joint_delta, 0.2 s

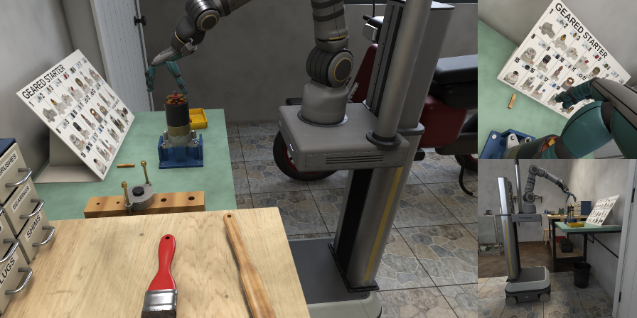R joints -25 7 -12 109 -33 38 57, 511 58 1067, 0 -1 -100, 93 -37 0, 81, tips 12 -10 103, 20 87 105, 5 88 105. Torso joints 578. Base. Camera 406 919 1379, -8 -84 -53, -100 10 0

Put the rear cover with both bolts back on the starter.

R483557536445528478457500t500501501i500502500m500500500 B500500500
